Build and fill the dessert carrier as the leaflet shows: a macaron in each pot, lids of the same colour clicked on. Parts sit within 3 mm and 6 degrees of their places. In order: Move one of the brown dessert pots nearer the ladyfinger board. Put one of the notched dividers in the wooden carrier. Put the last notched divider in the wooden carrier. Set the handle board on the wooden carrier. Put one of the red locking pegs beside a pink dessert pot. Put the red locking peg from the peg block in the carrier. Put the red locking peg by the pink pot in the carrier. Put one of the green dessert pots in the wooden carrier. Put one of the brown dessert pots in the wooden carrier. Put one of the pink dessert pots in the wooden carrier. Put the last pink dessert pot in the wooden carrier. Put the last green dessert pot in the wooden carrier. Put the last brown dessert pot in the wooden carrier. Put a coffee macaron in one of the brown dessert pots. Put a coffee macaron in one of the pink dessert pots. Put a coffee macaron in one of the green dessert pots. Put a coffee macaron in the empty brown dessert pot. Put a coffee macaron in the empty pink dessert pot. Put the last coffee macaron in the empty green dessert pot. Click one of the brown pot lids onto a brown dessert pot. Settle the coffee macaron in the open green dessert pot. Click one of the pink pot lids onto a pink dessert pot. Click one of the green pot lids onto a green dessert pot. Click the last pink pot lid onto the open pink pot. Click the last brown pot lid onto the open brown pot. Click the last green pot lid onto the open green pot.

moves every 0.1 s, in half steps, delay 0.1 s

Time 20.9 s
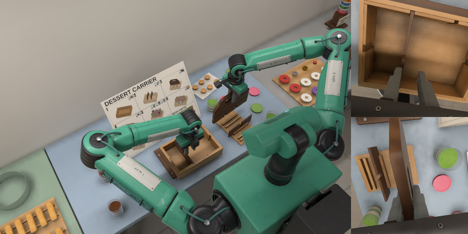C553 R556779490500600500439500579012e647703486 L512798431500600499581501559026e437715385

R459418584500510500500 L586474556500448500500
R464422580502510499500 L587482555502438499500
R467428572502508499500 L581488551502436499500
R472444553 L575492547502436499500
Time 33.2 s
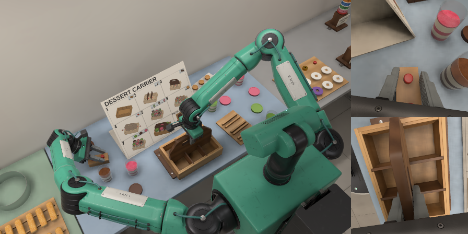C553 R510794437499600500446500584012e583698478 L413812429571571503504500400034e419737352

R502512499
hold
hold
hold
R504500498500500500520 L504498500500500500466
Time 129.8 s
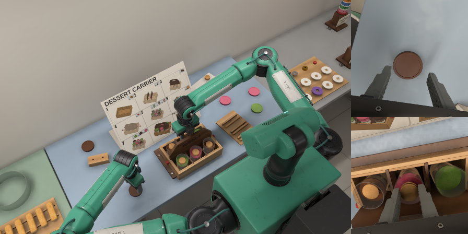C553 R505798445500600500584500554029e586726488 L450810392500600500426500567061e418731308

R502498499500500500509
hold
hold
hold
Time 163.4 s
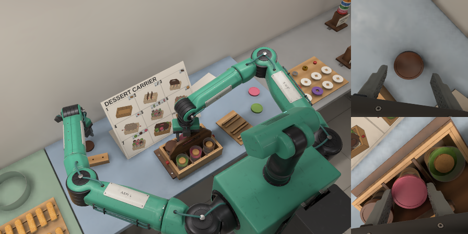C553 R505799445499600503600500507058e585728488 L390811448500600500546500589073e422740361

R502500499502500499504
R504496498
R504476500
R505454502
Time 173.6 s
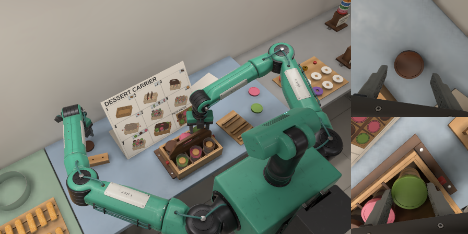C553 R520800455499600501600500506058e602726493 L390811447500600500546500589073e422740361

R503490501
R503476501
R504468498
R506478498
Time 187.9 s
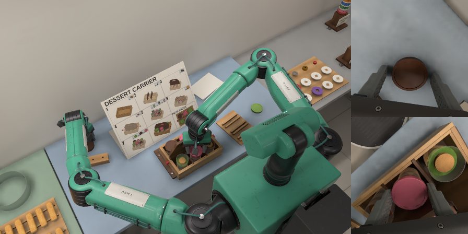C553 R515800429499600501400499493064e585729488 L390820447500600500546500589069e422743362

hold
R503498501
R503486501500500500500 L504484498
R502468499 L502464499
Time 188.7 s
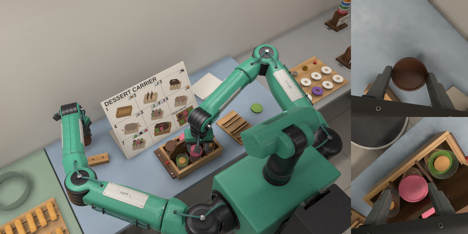C553 R520788423498600502400498493061e586722487 L390798447500600500546500589058e421735359

R544466471 L514380492501500502500
R552480496 L526394485
R564494525e567496522 L541410474502500504500
R574506554e598506529 L557430466
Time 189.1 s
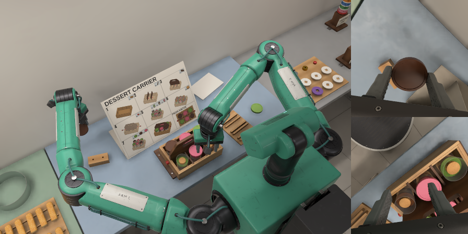C553 R531784424498600502400498493061e593719489 L396777443497600502546500589058e420726353

R581516575499500498500e621518530 L574450454501500502500e492474445
R579524587e628528523 L590470446501500502500
R576526590e633528514 L602484439502500504500
R577526592499502498500 L607496434502500504500
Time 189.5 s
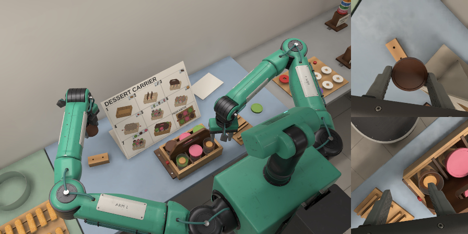C553 R546789440499600501400499493061e621723494 L412771433495600503546500589058e418722339

R577526592 L611500433502502504500
R577526592 L612502435499502503500
R577526594e621522474 L612502435499500503500
R577528594e614520468 L612502437502500504500
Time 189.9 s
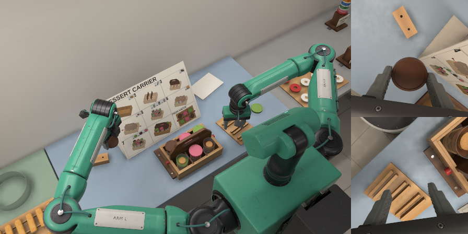C553 R562795460499600500400499494061e650730491 L436771419491599504546501589058e418722327

R577526592e601518463 L615502444502500504500
R577526592499502498500 L620504455502500504500
R575526593 L624504471502500504500e503480538
R575528593 L627502487502502504500e506470567
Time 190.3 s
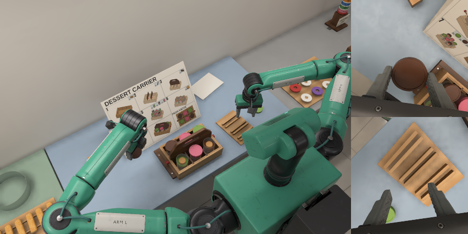C553 R578801480499600499400499495061e671734482 L460772410486599506546501589058e418720328

R572528587 L627502504502502504500e514464596
R568528580 L627504519e527462623
R553526567 L625502531501500502500e537462636
R537524548 L623502536503500503500e550466642
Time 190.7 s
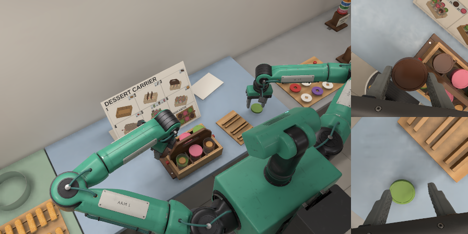C553 R593808499499600499400499495061e682736475 L490772414483598508547501588058e423711352

R521518526 L624502538503500503500e565466642
L622502539503500503500e576470637
L621504541e586478631
L616510541501502502500e592486620
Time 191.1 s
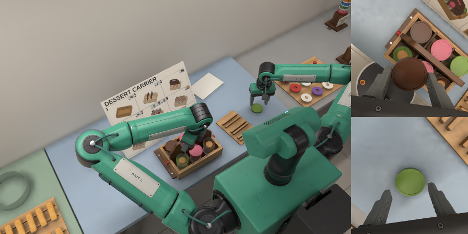C553 R595810501500600500400500495061e683737474 L516773424480597509547501588058e439704382

L605522539501502502500
L588536540503500501500
L561552538503500501500
L535568538
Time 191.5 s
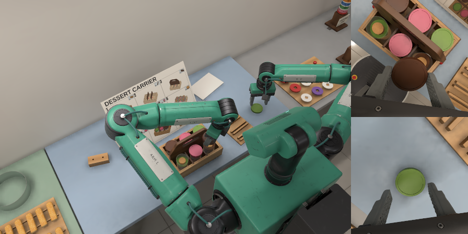C553 R595810501500600500400500495061e683737475 L531780431478597510547502588058e457706401

L515570531
L502558521
L496536512
L497516503
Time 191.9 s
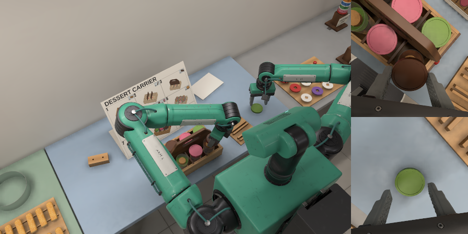C553 R595810501500600500400500495061e683737475 L533792437478597510547502588058e460714407

R501498497
hold
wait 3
R497496497 L497500497
hold
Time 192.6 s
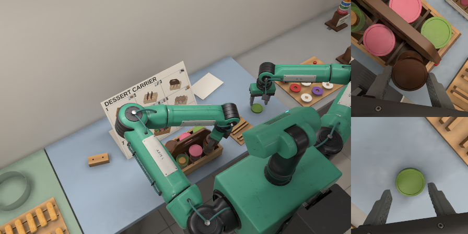C553 R595810501500600500400500495061e683737475 L533793437478597510547501588058e459714407

R497498497 L497500497
hold
hold
L497508499502500499500
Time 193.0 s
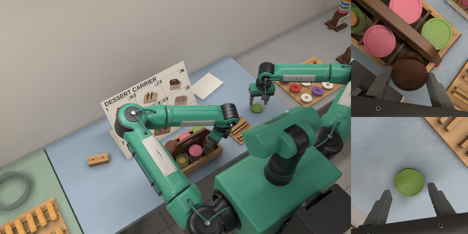C553 R595810501500600500400500495061e682737475 L532793437478597510547501588058e459714407

L494518500501500497500
L493520499
L495518498501500497500
L496510500
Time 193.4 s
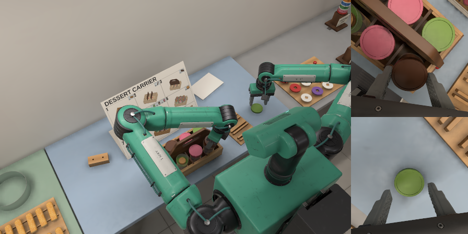C553 R595810501500600500400500495061e682737475 L531797437479597511547500588058e458717406

L494504502
L494500502
L494500500499500498500
L496500500493500488500
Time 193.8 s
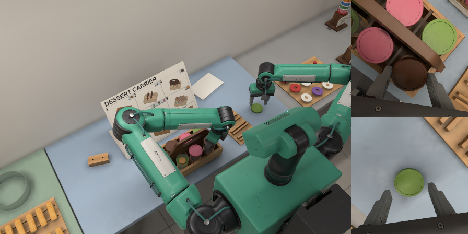C553 R595810501500600500400500495061e682737475 L530798438480597511547500588058e456718406

L497502499488500477500e465526478
L496504500486500471500
L497508497487500473500
L499512498491500484500
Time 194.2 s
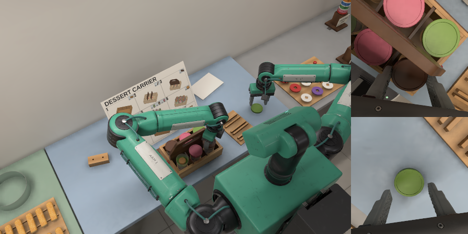C553 R595810501500600500400500495061e682737475 L530799438496600502547500588058e448725400

L501514497
L503514497
L503520497
hold
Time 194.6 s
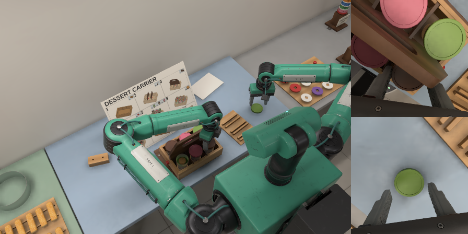C553 R595809501499600500400499495061e682737475 L530801438500600500547500588058e448726400

L500516496
L501500497
L501486497
L501474497
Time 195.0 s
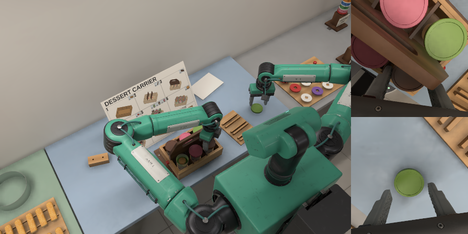C553 R595810501500600500400500495061e682737475 L530801438501600499547500588058e448726400

L500468496
L500478496
L498490496
hold
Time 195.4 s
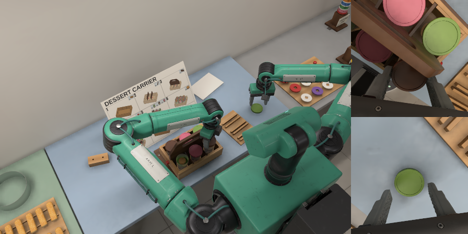C553 R595809501500600500400500495061e683737475 L530796438501600499547500588058e447724399

hold
L499510498
L501522497503500501500
L502524499
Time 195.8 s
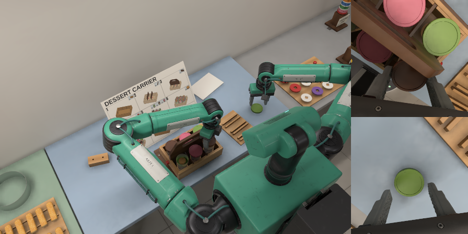C553 R595810501500600500400500495061e682737475 L530798438501600500547500588058e448725400

L499518498
L499510498502500499500
hold
hold
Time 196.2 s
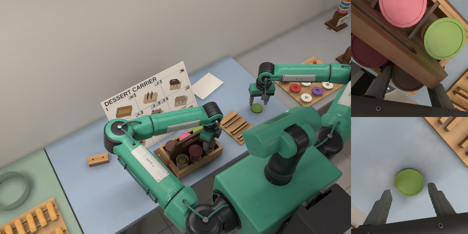C553 R595809501500600500400500495061e682737475 L530801438500600501547499588058e448727400

hold
R499498498500500500512 L501502497500500500510
L501502497500500500504
hold
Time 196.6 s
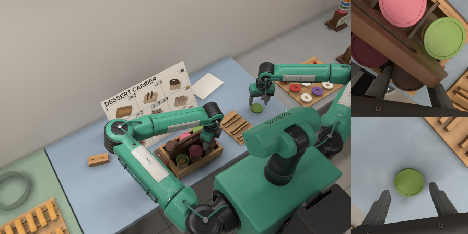C553 R595810501500600500400500495073e682737475 L530801438500600501548499588062e448727400

hold
R498506496 L498486496
R500526496 L498466496e500476496
R501538497 L503444490
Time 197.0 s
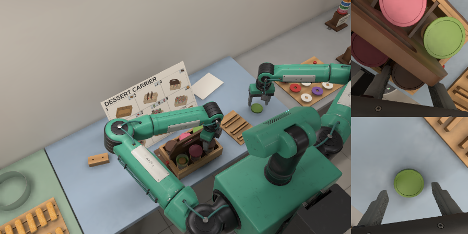C553 R595813501500600500400500495073e682738475 L530797438500600501547499588062e448724400

R501538497 L511430480
R498526496 L508432477500502500500
L493442483500506500500
R499500498 L464448502500510500500
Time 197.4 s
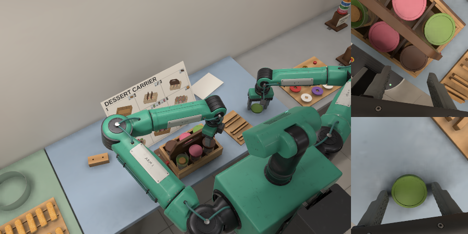C553 R595818501500600500400500495073e681739476 L531785435500600501549499587062e447717397

L433448521500514500500
L409448535500520500500
L395452545500524500500
L391456549500528500500e468496455
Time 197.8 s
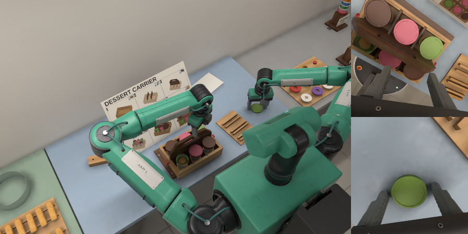C553 R595818501500600500400500495073e681739476 L510773444501600501563499578062e438715387

L389456550498530501500
L389456552501528502500
L391456551501528502500
L392460549501524502500
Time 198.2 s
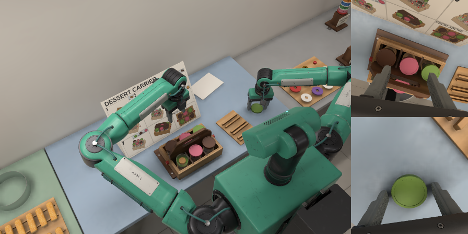C553 R595818501500600500400500495073e681739476 L489765454501600500576499564062e434715379

L398462546501520502500
L413466540501516502500
L438474528501510502500
L463484515501506502500e504494505
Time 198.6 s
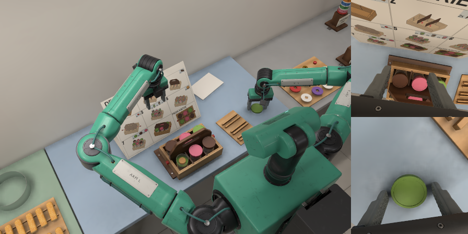C553 R595818501500600500400500495073e681739476 L471758463501600500584499555062e433715379

L484492504e503494503
L496498500e503496503
hold
hold
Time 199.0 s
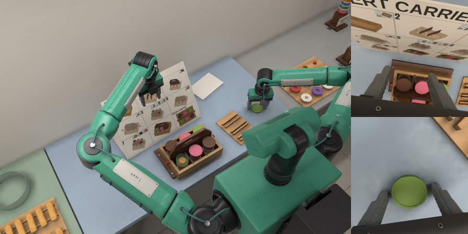C553 R595818501500600500400500495073e681739476 L469758464500600500584500554062e433714378

R499496498500500500474
hold
hold
hold
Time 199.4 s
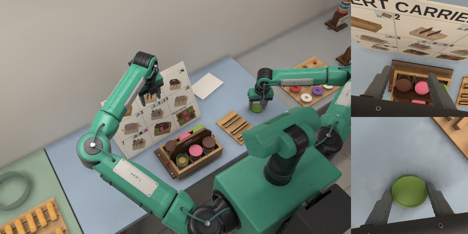C553 R595818501500600500400499495058e681739476 L469758464500600500584500554062e433714378

R498488496
R498466496
R494442492
R486424482 L500498496
R474420468502500499500
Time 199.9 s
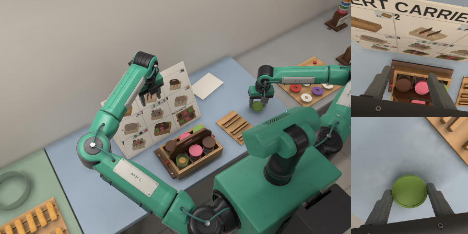C553 R594810500499600500400499495058e682737475 L469758464500600500584500554062e433714378

R461428453504500498500
R448442437504500498500e465476525
R436458423504500500500e443474534
R425470412504500500500e429474542
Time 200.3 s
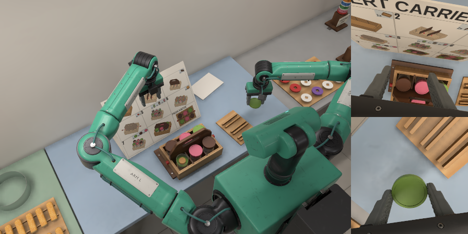C553 R585796489500600503400500495058e675732480 L469758464500600500584500554062e433714378

R421480407507500501500
R423486406507498501500
R422490405507498501500
R422490405507500501500e376480540
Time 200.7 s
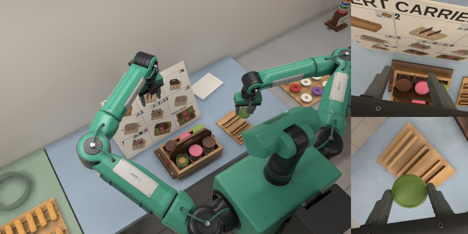C553 R568792470500600508400500494058e654728489 L469758464500600500584500554062e433714378

R420488405507500501500e364474532
R421488407507498501500e355474521
R423488406507498501500
R423488406507500501500
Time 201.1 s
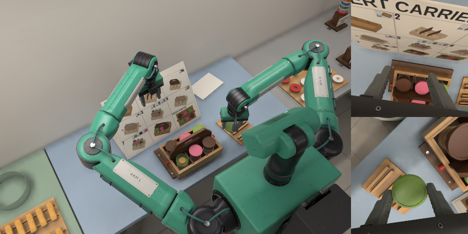C553 R551790450499599514400500494058e623722494 L469758464500600500584500554062e433714378

R423488406507500501500
R423488406507500501500
R422488405505498502500e354478456
R421488407505498502500e363482446
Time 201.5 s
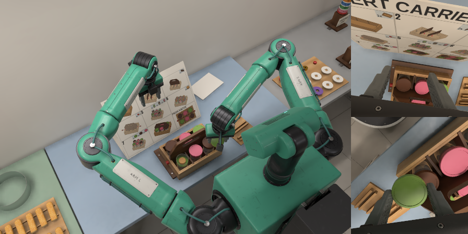C553 R532787427499598520400500494058e589718488 L469758464500600500584500554062e433714378

R420490412505500502500e374490440
R421496424505500502500
R423502445
R427510474503498503500
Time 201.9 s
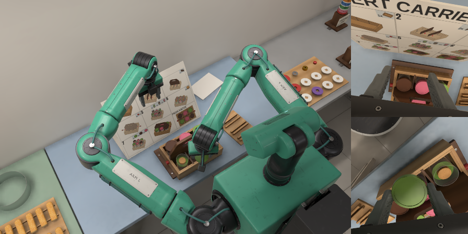C553 R516787412498597524400500494058e564717474 L469758463500600500584500554062e433713378

R432518504
R445522525501500502500
R462522533
R479514528
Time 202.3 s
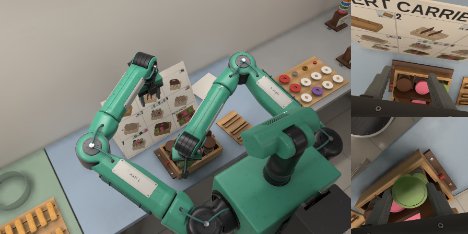C553 R502791413498597524400500494058e559720472 L469758463500600500584500554062e433713378

R493504514
hold
hold
hold
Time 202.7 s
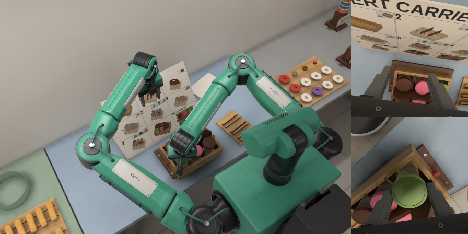C553 R500792416497597525400499493058e560720472 L469758463500600500584500554062e433713378

hold
hold
R507500501
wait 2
R504498498
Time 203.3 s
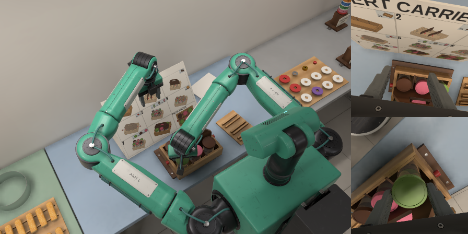C553 R501792416497597525400499493058e560721472 L469758463500600500584500554062e433713378

hold
hold
R503506501
R502516506
R502520506
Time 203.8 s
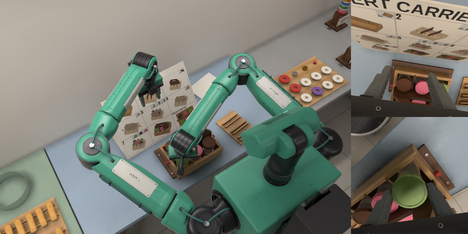C553 R501795417498597525400499493058e560722473 L469758463500600500584500554062e433713378

R502518504500500500500
R502512504
R503506507
R504500509
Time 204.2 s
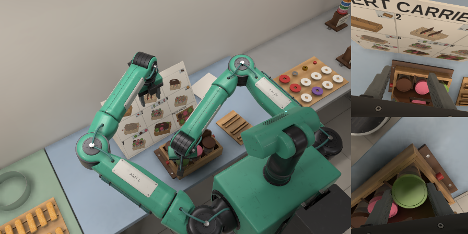C553 R501797418498597525400499494058e561723473 L469758463500600500584500554062e433713378

R503498507498500501500
R502500504488500498500
R501504502478500498500
R503508501469500498500
